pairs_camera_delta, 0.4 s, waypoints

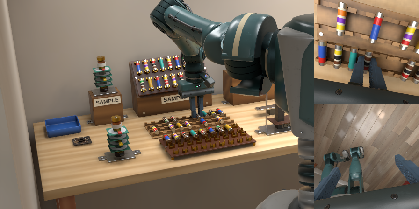R 777 -79 1133, 7 94 34, 87 11 -48, 110. L 133 33 1744, 7 94 34, -96 15 -23, 12. Base. Camera 648, -7 -94 -34

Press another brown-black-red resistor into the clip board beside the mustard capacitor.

L: position x=-1 y=-13 z=-5 grip=-12
